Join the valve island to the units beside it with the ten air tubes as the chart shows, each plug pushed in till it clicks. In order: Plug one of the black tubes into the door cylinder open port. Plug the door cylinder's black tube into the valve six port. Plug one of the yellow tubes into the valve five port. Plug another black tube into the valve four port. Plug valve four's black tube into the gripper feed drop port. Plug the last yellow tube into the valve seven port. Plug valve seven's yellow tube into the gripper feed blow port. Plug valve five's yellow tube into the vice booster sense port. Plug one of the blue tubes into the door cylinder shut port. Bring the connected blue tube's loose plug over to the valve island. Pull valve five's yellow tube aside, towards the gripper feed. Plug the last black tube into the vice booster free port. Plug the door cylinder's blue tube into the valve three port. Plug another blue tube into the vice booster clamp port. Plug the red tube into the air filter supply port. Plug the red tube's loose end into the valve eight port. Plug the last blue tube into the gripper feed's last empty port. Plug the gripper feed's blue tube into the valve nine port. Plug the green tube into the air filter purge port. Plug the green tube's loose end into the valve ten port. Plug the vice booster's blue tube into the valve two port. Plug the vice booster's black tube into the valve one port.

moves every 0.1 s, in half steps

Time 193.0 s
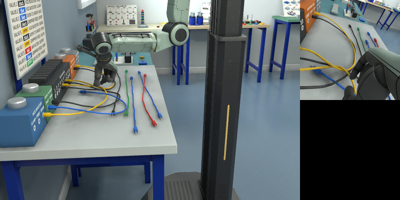C520 R441614603472596504535506594008t522537629i524576630m508553589r486549580e527555607

R498520500
R498540500
R500544500
R500538500
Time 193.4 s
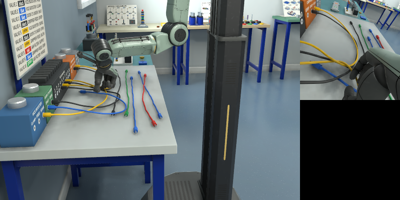C520 R440621603472596505535506594008t522537629i524576630m508553589r486549580e527555606

R500528500
R502520500
hold
R500504500
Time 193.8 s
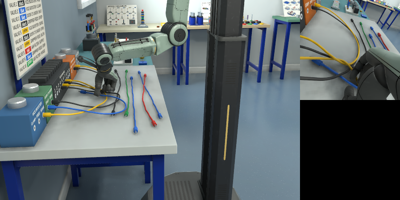C520 R440625603472596505535506594008t522537629i524576630m508553589r486549580e526555606

Rt500502500i500499501
Rt500505500i500496501
hold
Ri501494500
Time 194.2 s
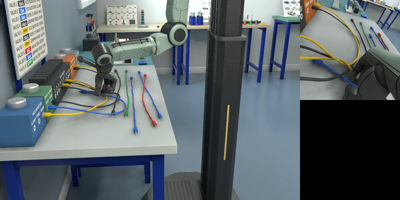C520 R440625603472596505535506594002t522541629i524573631m508553589r486549580e526555606

Rt501502500i501494499
R500500500t500502500i501494499
Rt500503500i500494500
Rt500504500i500495500
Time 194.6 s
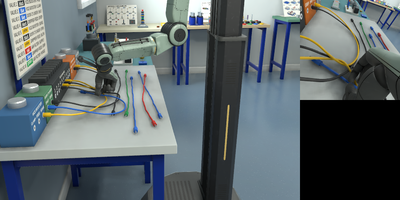C520 R440625603472596504535506594000t522544629i525566631m508553589r486549580e526555606

Rt500504500i501495500
Rt500504500i501494499
R502500500t500504500
R506494496t500505499i500496498
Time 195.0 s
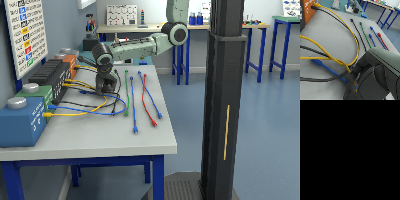C520 R441625603472596504535506594000t522547630i525562632m508553589r486549580e526555606

R510488492t500505499
Rt501506499i501496498
Rt501506499
R500500500
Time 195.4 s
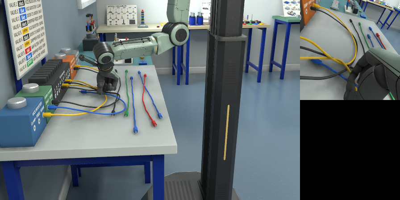C520 R442623602472596504535506594000t522549630i525563632m508553589r486549580e527555607

Rt501506496i501494496m500500499r500500499
Rt502513492i502487492m500500496r500500496
Rt504519487i504481486
Rt504521486i504480485m500500496r500500496
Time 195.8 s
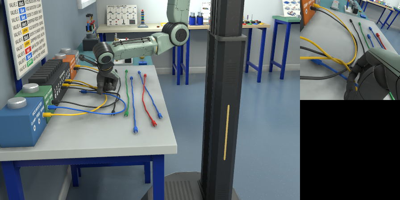C520 R442623602472596504535506594000t521550629i526562631m508553586r486549576e527555607

Rm500500496r500500497
Ri504481486m500500496r500500497
Rm500500496r500501497
Rm500500496r500501497
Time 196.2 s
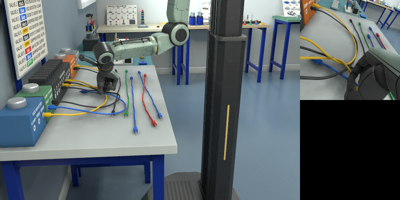C520 R442623602472596504535506594000t521550629i525562631m508553581r486549572e527555607

Rm500500496r500501497
Rm500500497r500501497
Rm500501497r500501497
hold
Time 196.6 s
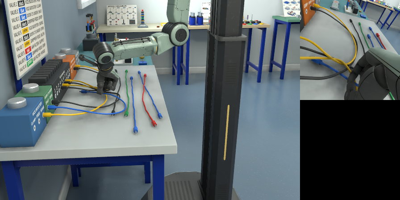C520 R442623602472596504535506594000t521550629i525562631m508553577r486551569e527555607

Rr500501498
hold
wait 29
R498496500502508496500
R496492502506514494500t504515490i503486490m500500502r500499502
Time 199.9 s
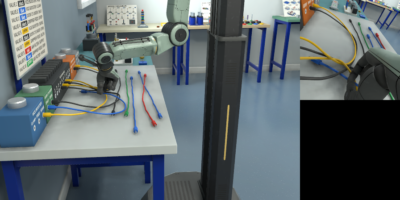C520 R442623602473596506537505593000t521550629i525562631m508554576r486552567e526555606

R496490502506518492500t502502496i500499496m500499507r500499506
R496492502506520492500t501491499i498510499m500497510r500497511
R496492502506518494500t501488500i498513501m500499505
R498494502504512494500m500498505r500499506
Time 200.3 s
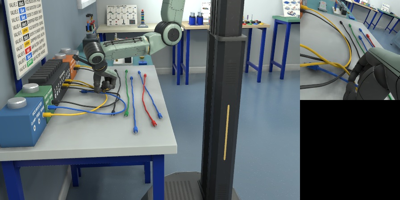C520 R441621603479597514549498587000t522543628i524570630m508551585r486548577e518554603

R500496500502506496500t500495501i499505501m500500503r500500503
Rm499501505
hold
hold
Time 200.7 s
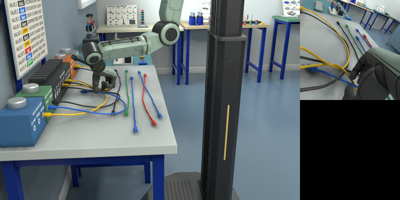C520 R441621603481597515552497586006t522538629i524575631m508552589r486548580e517554602

R496504510502500500500
R491508516504500498500
R494514512
R496518504
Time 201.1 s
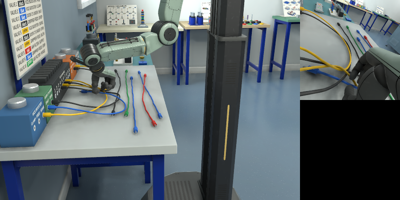C520 R440622605482597517551495586006t522538629i524575631m508552589r486548580e515554601

R500518500
R502518498
R500518500
R500516500
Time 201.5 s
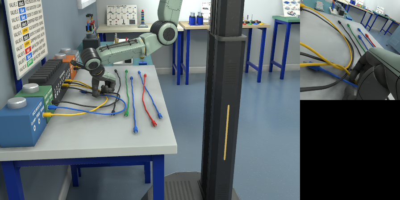C520 R440626605482597517551495586006t522538629i524575630m508552589r486548580e514553601

R502510500
hold
Rt500502500i500499501
Rt500505500i500496501
Rt500505500
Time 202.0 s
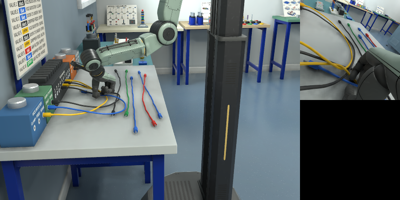C520 R440627605482597517551494586004t522540629i524573630m507552589r486548580e514553601

Rt500504500i500496501
Rt500503500i500501500
Ri500501500
Rt500503500
Rt500504500
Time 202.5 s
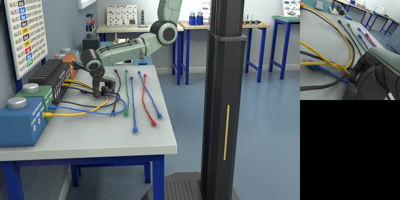C520 R440627605482597517551494586000t522546629i524572630m507553589r486548580e514553601

hold
Rt500504500
Rt500503500
Rt500504500
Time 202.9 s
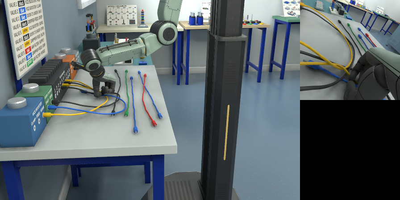C520 R440627605482597517551494586000t522550629i524572630m507553589r486548580e514553601

Rt500504500
Rt500504500
Rt501504497i500496499m500500499r500500499
R506496496t502510493i502489495m501500496r500500497
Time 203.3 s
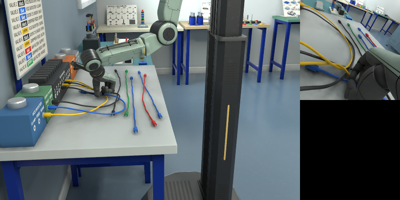C520 R440627605482597517551494586000t522553629i524572630m508553589r486548579e514553601

R512486492t503516488i503483491r500500496
R516476491t503518487i503482490m500500496
R516474491m500500496r500500497
R510484494i503482490m500500496r500500497
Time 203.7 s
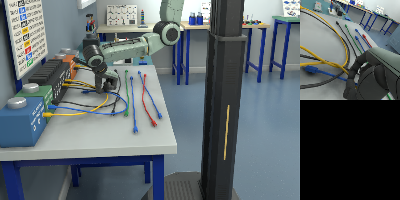C520 R444622603482597517551495586000t525553629i528570630m508553583r486549575e517554602

Rt501519487m500500496r500500497
Rt501519487m500500496r500501497
Rr500501497
Rt503520486i503482489m500500497r500501497
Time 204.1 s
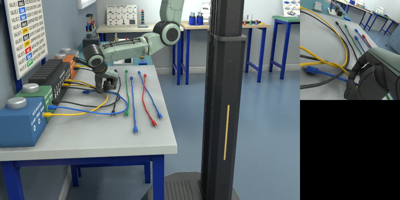C520 R444622603482597517551495586000t523553629i525570630m508553579r486550571e518554602

R502498498500500502500m500501497r500501497
R514494492498492508500r500501497
R526490487497482516500m500501498r500501498
R535486483497478522500r500501499
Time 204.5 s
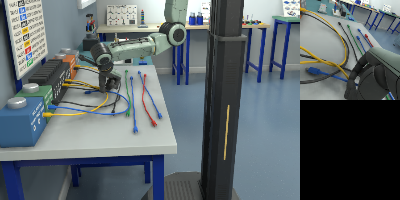C520 R447621601473595514544500590000t522553629i524570630m508554576r486551568e524555605

R541482481495476524500
R543472479495478520500
R541462477496482514500
R529452485498484510500
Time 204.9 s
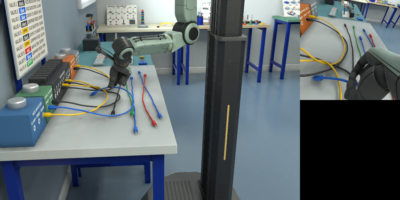C520 R455613596459591505529508595000t522553629i524570630m508554576r486551568e540556614

R512444496498488508500
R496442508498494506500
R481442517500498502500
R473444523
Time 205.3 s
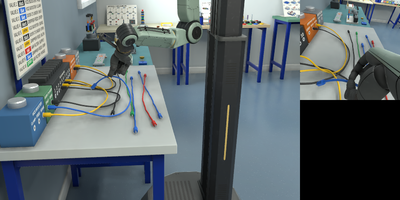C520 R454600598456590503525509596000t522553629i524570630m508554576r486551568e544555617

R471448525
R473452523
R477460519
R488478512
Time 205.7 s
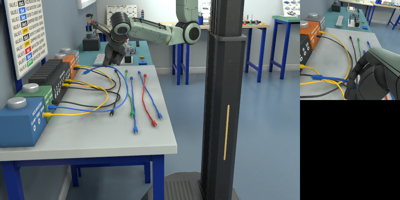C520 R448591603456590503525509596000t522553629i524570630m508554576r486551568e541555615

hold
hold
hold
hold
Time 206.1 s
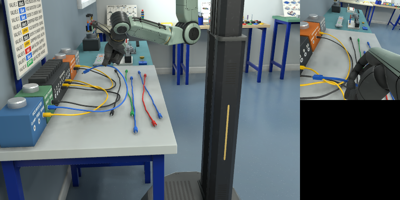C520 R448590603456590503525509596000t522553629i524570630m508554576r486551568e541555614

hold
hold
hold
hold
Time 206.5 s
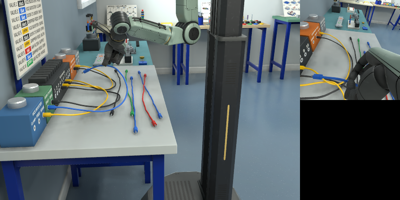C520 R448590603456590503525509596000t522553629i524570630m508554576r486551568e541555614

hold
hold
hold
R498500504
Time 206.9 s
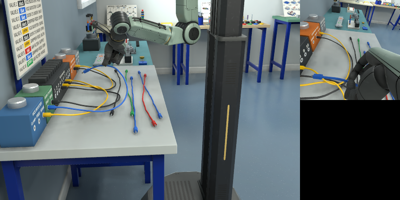C520 R448590603456590503525509596000t522553629i524570630m508554576r486551568e541555614

R489502526500506500500
R482506551500514498500
R478510565498520496500
R476512569498522496500
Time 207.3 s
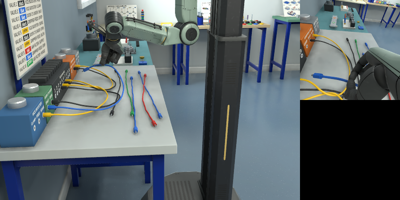C520 R445592612458590506533509594000t522553629i524570630m508554575r486551568e540556613

R476518569500522496500
R476526567500522496500
R480542559500526494500
R484554548498532490500
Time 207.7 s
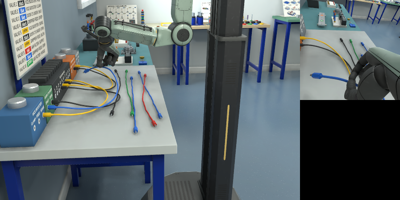C520 R440600628464592513552509585000t522553629i524570630m508554575r486551568e533556610

R487564536496534488500
R491570526496532488500
R493568520496528488500
R495562516494522492500
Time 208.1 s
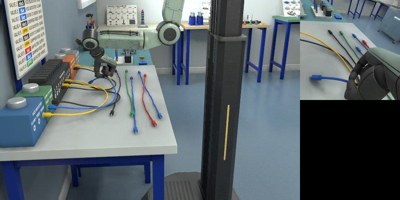C520 R438615634476596517571506570000t522553629i524570630m508554575r486551568e519555608

R498548512496512496500
R500536510i504482490
R500518504t502511491i502488493m500499503r500499502
Rt501495498i501499498m500498508r500498507
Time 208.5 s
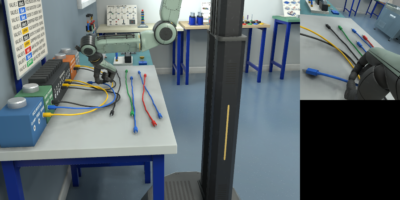C520 R438622636478596517573505568000t522552629i524570630m508553577r486551569e516554609

R500500500t500484500i499507500m500500510r500498508
Rt500482501i499509501m500501509r500499507
Rt500486501r500499506
Rt500494500
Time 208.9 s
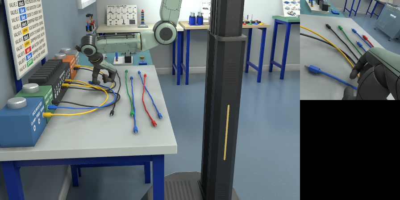C520 R438622636477596516573506568012t522535629i523578631m508554587r487548578e516554609

Rt500499499m500499503
R498496502i500499500
R492482512t500501500
R485468522
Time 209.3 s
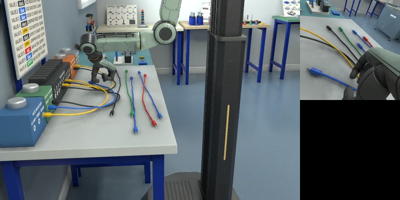C520 R436619637477596516573506568011t522535629i523577631m508552590r487548579e515554609

R483460527
R483460527
R489476516
R496492504
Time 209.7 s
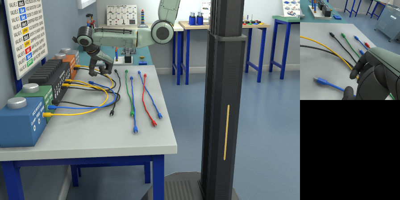C520 R434613642477596516573506568010t522535629i523577631m508552590r487548579e513553610

hold
hold
R506476494500490500500
R515454484500480500500
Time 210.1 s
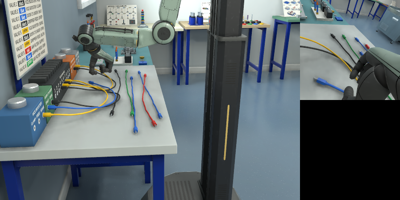C520 R434609641477596515570506572010t522535629i523577631m508552590r487548579e514554610

R533458465502472500500
R550474446502466498500
R558488434500462498500
R558498432500462500500
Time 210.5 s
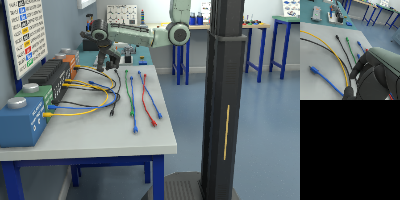C520 R443604630475596510552505585010t522535629i523577631m508552590r487548579e530556610

R558502434500462500500
R552502432500462500500
R535500421500462500500
R517500411498462500500
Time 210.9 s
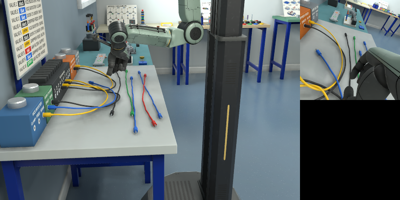C520 R454604612472596503523503597010t522535629i523577631m508552590r487548579e545555615

R511502400498462498500
R515502396498462498500
R529500401498464500500
R543500409498464500500
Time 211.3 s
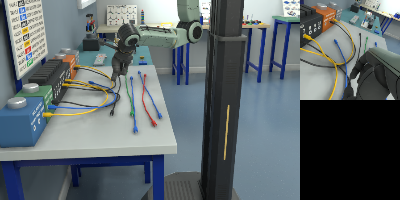C520 R459604590472596496496503600010t522535629i523577631m508552590r487548579e544555618

R559500424498466498500
R568500438498468498500
R575500462498468498500
R582502491498470498500
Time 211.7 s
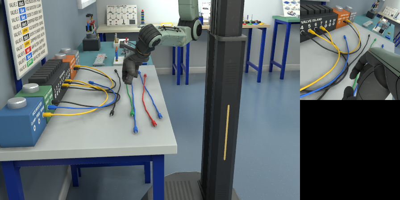C520 R474604579474596491472502596010t522535629i523577631m508552590r487548579e546554628

R576502509498478498500
R562502514
R538500509498496498500
R514500502
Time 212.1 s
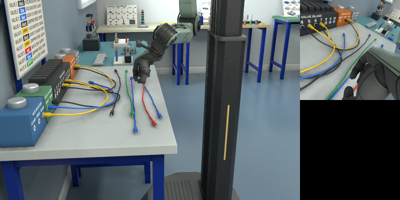C520 R486604581475596488465503594010t522535629i523577631m508552590r487548579e546551640

hold
hold
hold
B504500500
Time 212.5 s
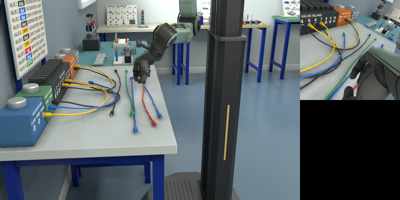C520 R486604581476596488465503594010t522535629i523577631m508552590r487548579e546551640

B515500500
R498502500 B529500500
B540500500
B547500500
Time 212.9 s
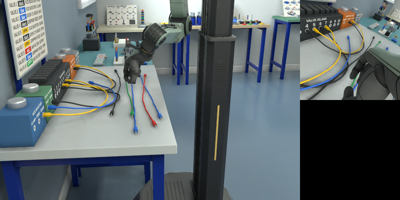C520 R472604581476596488465503594010t522535629i523577631m508552590r487548579e535550640

B550500500
B547500500
B540500500
B529500500
